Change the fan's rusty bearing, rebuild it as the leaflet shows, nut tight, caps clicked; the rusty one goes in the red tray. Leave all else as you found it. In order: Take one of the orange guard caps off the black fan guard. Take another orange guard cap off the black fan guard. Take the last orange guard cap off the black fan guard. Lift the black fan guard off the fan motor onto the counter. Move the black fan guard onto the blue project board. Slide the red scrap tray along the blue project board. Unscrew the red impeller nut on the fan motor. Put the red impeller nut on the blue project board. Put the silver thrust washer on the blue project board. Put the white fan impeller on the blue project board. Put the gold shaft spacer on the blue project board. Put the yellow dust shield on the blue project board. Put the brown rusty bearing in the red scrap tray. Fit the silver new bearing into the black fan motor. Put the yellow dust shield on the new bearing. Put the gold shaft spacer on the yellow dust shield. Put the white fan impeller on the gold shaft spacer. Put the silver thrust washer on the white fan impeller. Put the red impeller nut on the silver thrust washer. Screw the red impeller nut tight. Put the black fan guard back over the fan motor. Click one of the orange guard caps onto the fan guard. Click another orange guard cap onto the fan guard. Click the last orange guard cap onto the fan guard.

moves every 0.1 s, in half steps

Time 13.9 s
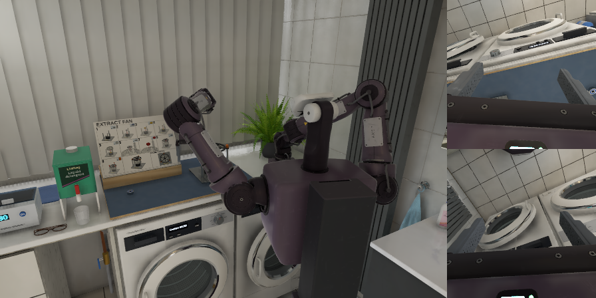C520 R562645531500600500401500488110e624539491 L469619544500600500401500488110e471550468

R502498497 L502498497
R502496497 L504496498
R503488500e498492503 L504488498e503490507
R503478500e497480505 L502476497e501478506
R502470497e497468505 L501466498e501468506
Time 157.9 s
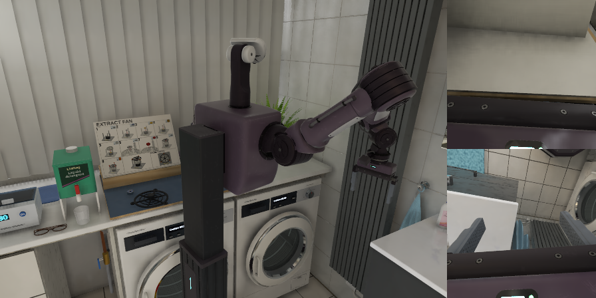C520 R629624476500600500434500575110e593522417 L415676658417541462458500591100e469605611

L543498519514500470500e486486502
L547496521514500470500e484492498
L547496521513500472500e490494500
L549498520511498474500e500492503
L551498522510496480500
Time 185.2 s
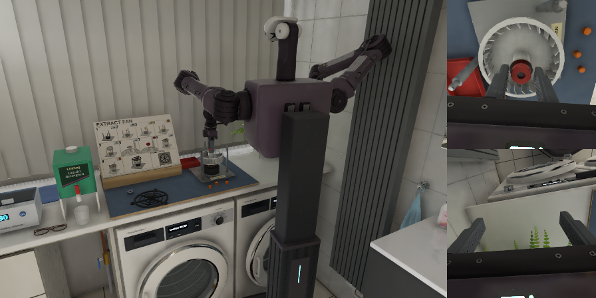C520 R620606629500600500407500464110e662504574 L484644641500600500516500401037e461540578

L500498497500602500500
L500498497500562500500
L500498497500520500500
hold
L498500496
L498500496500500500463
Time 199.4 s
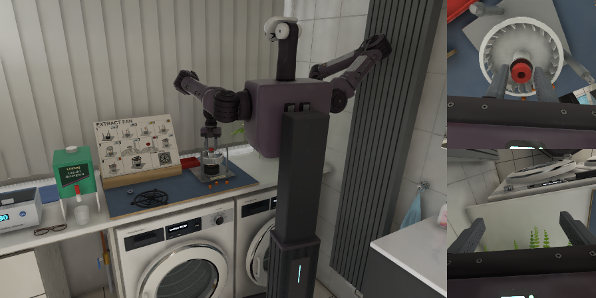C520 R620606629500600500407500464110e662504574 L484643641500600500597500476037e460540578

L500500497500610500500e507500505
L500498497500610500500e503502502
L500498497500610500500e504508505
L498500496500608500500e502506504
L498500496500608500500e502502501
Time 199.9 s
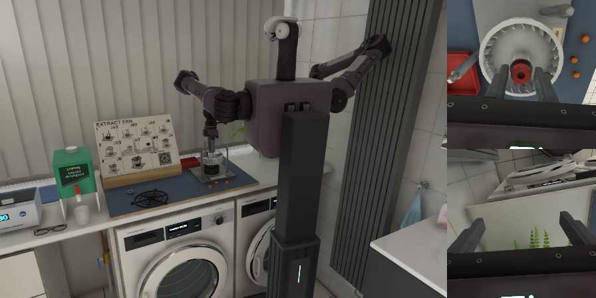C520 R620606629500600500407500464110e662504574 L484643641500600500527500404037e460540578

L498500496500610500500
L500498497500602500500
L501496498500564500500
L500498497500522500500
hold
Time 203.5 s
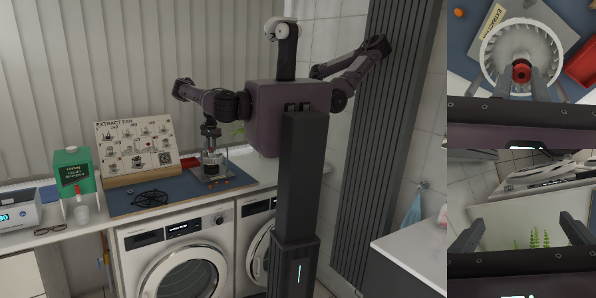C520 R620606629500600500407500464110e662504574 L484642641500600500410500544025e457547577

L500494497500390500500e503496502
L500492497500390500500e502500501
L500492497501396498500e500508500
L500492497500436500500e499512502
Le502508504
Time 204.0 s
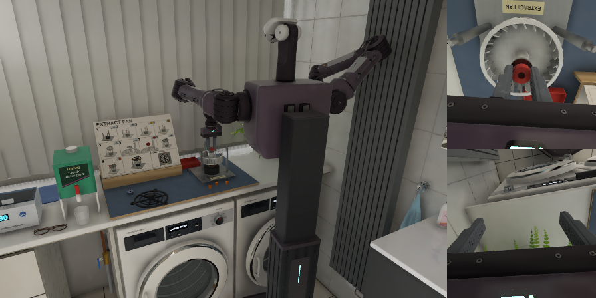C520 R620606629500600500407500464110e662504573 L484642641500600500410500457025e457549576

hold
hold
L498492496500500500512
hold
hold
hold
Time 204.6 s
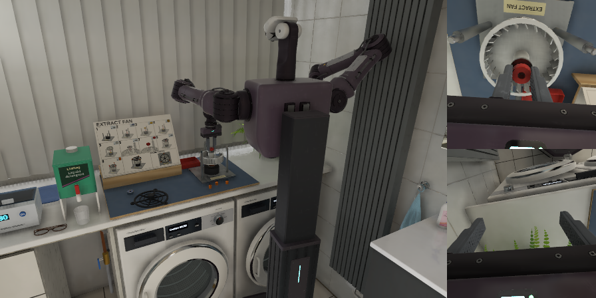C520 R620606629500600500407500464110e662504574 L484642641500600500410500456026e457549576

hold
hold
L501502496500508500500
L500506497500546500500
L500508497500590500500e510486507
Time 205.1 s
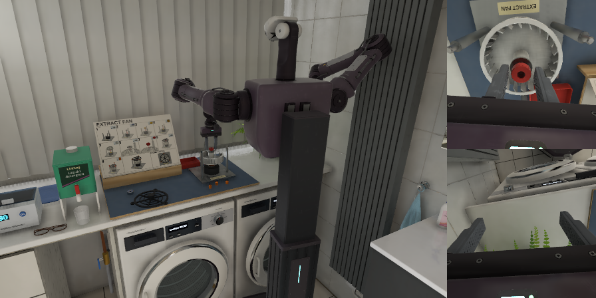C520 R620606629500600500407500464110e662504574 L484642641500600500402500480037e457548576

L500504497500608500500e513476506
L501500496500610500500
L501498496500612500500
L500496497500612500500e515472506
L498498496500612500500
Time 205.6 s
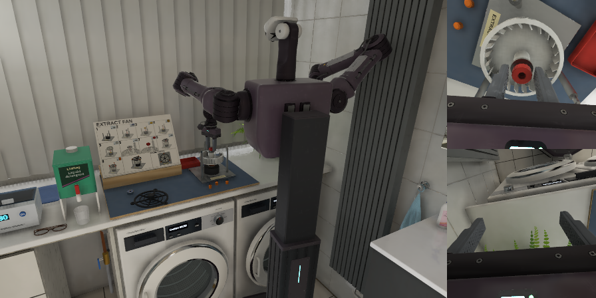C520 R620606628500600500407500464110e662504574 L484642641500600500435500576037e460541577

L500498497500612500500e509490504
L500500497502610501500e502502501
L497500498502610501500e502502501
L497498498500612500500e505500503
L500498497500612500500e503502502
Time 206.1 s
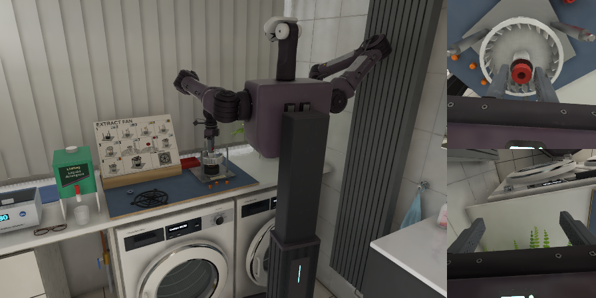C520 R620606629500600500407500464110e662504574 L484642641500600500536500593037e460539578

L501498496500610500500e503500502
L500498497500610500500e503502502
L500500497500612500500e505508506
L498500496500612500500e504508505
L498498496502612501500e503500502
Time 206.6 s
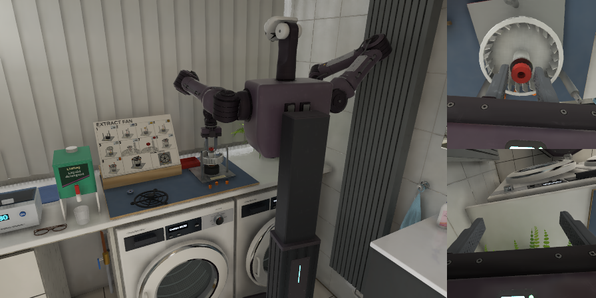C520 R620606629500600500407500464110e662504574 L484642641500600500599500514037e460540578

L500498497502610501500e502502501
L500498497500612500500e505508506
L498500496500612500500
L500500497500610500500e505500503
L500498497500602500500
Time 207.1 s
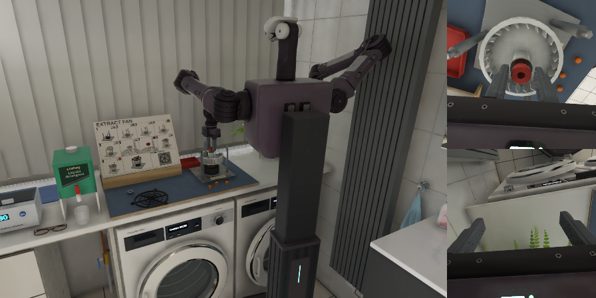C520 R620606629500600500407500464110e662504574 L484643641500600500560500420037e461539578

L498498496500564500500
L500498497500522500500
hold
hold
L500498497500500500463
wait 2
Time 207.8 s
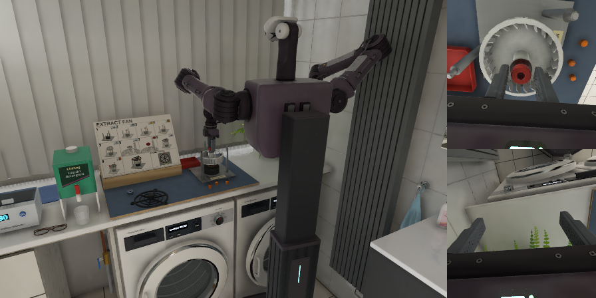C520 R620606629500600500407500464110e662504574 L484642641500600500544500410037e461538578

L498498496
hold
hold
L498498496500492500500
L498498496500452500500
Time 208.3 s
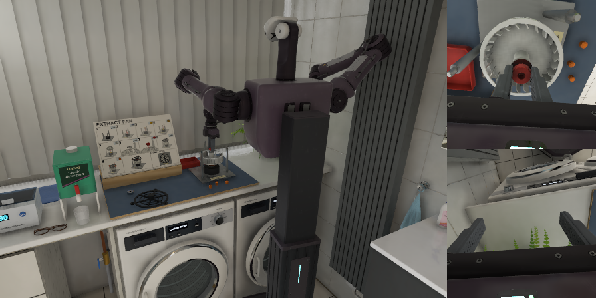C520 R620606629500600500407500464110e662504574 L484642641500600500551500414025e461538578

L498498496501410498500
L498498496501392498500
L499498494500388500500
L499498494500388500500
L499498494500390500500
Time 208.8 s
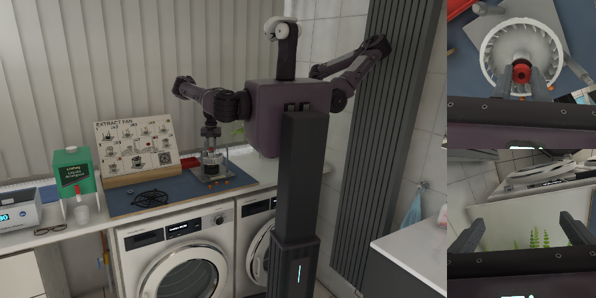C520 R620606629500600500407500464110e662504574 L484642642500600500600500499025e458545577

L499498494500388500500e500520503
L499498494501388498500e502506501
L499498494501390498500e505498503
L499498494500390500500
L501498496500388500500e505500503
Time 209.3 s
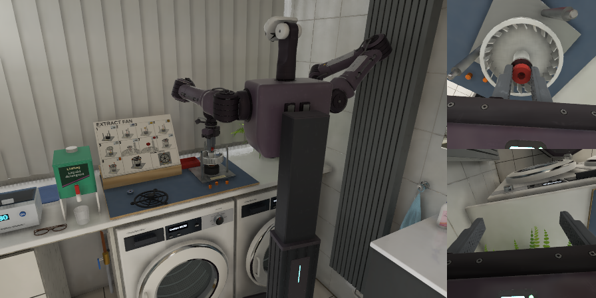C520 R620606629500600500407500464110e662504573 L484642642500600500558500582025e457548576

L501498496501388498500e507496505
L501498496501390498500e503500502
L501498496500390500500e503500502
L501498496500388500500e502508504
L501498496501388498500e505502503
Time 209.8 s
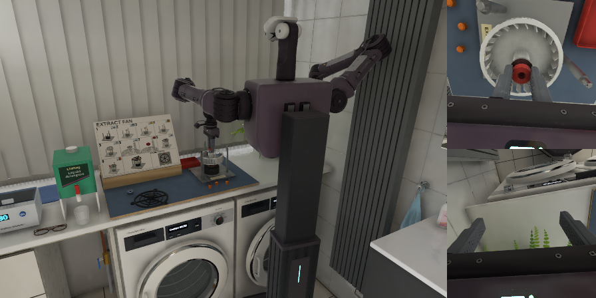C520 R620606629500600500407500464110e662504574 L484642641500600500446500584025e457548577

Re496500509 L501498496501390498500
L501496496500388500500e503500502
L500494497501388498500e502500501
L500496497501390498500e503502502
L500496497500388500500e502506504
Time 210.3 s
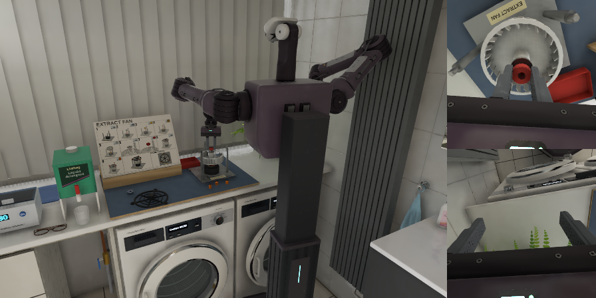C520 R620606628500600500407500464110e662505573 L484641641500600500400500494025e457547576

L500496497500396500500e505498503
L498498496500436500500
hold
hold
hold
L500490497
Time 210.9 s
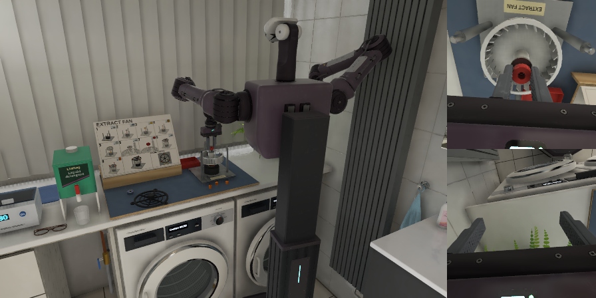C520 R620606629500600500407500464110e662505573 L484641641500600500410500456025e457547576

L501482496
L519478484500502500500
L539482469500506500500
L560496454500512500500
L573514446498514499500
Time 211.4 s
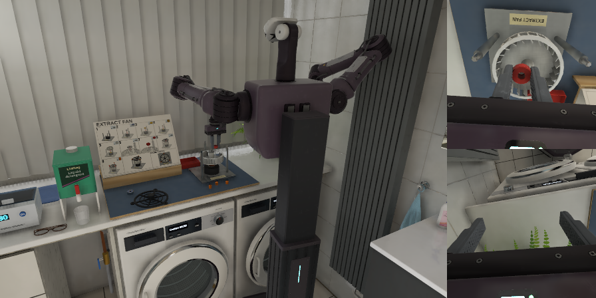C520 R620606629500600500407500464110e662505573 L492638636500600500408500461025e456545575

L573538446498512499500e509518511
L565560453501512498500e514524515
L555576461501510498500
L546582466500508500500
L539586469500508500500
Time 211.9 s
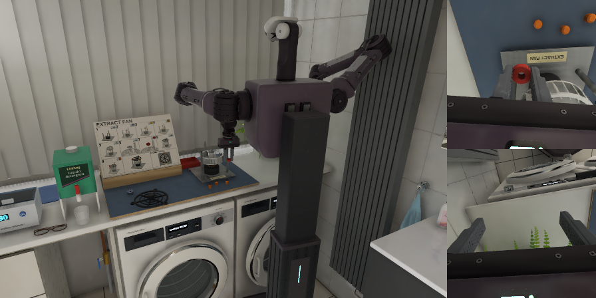C520 R620606629500600500407500464110e662504574 L510655624500600500405500470025e460554579

L535588471501508498500
L529582476
L520570482502504501500e521556505
L512554486
L505540493
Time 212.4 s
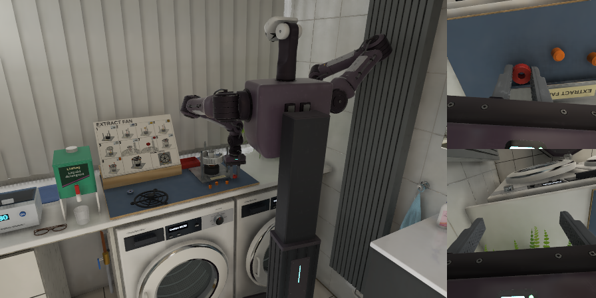C520 R620606629500600500407500464110e662504574 L517676618500600500403500475025e466568581

L500520497501500498500
hold
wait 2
L500500497500500500527
hold
hold
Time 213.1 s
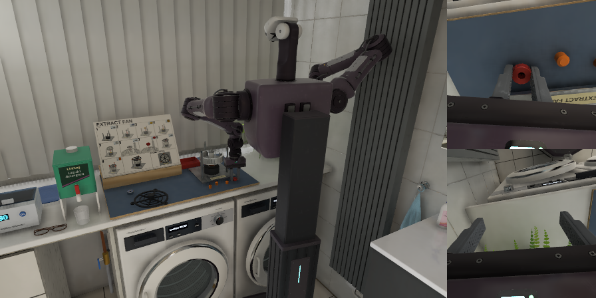C520 R620606629500600500407500464110e662504574 L517679618500600500403500475025e466570581

hold
hold
hold
L496484499
L492458501
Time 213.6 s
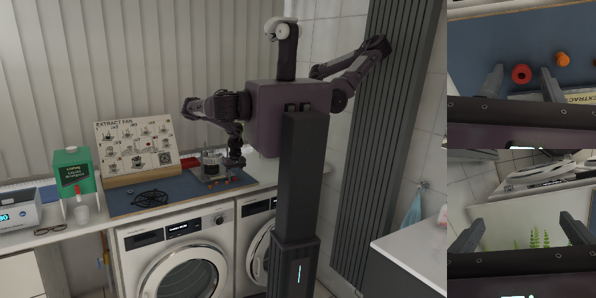C520 R620606629500600500407500464110e662504574 L517678618500600500403500475052e466569581

L485432507
L480414510
L475404514e479446492
L468402517e480442490
Re494500508 L463406521e483446490
